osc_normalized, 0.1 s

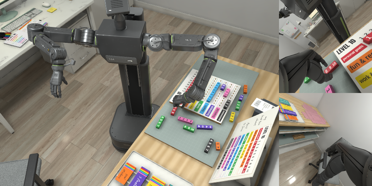R 420 -259 1083, 0 0 -100, 100 0 0, 81, tips 13 -10 103, 18 89 104, 3 90 105, -11 90 102, -24 88 86. L 289 377 897, -1 1 -100, 30 95 1, 13, tips 13 -21 104, 13 -57 105, 6 -37 62, -8 -33 55, -18 -33 50. Base. Camera 1250 436 2099, -64 -19 -75, -21 97 -8

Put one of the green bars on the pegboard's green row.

[0.000, 0.000, 0.000, 0.000, 0.000, 0.000, -1.00, 0.000, 0.000, 0.000, 0.000, 0.000, 0.000, 0.000, 0.000, 0.000, 0.000, 0.000, 0.000, 0.000, 0.000, 0.000, 0.118, -0.120, -0.005, 0.001, 0.003, 0.011, 0.67, 0.000, 0.000, 0.000, 0.000, 0.000, 0.000, 0.000, 0.000, 0.000, 0.000, 0.000, 0.000, 0.000, 0.000, 0.000, 0.000, 0.000, 0.000]
